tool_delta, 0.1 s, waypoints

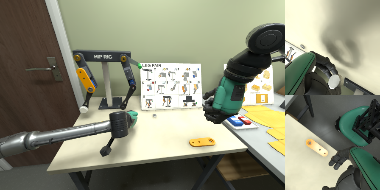R 242 201 301, -11 69 71, 8 72 -69, 46, tips 15 16 125, 24 77 125, 6 77 125, -10 40 66, -21 39 60. L -91 348 404, -52 25 81, -73 -62 -28, 25, tips 15 -25 124, 24 -65 125, 5 -65 125, -10 -43 56, -22 -42 51. Base. Camera 404, 2 48 87, 100 -4 0

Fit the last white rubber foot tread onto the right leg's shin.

R500499500500500500499t500500500l499500499 L494499505510474504485t502481494i499508498m500509496r500500500l500500500 B500500500
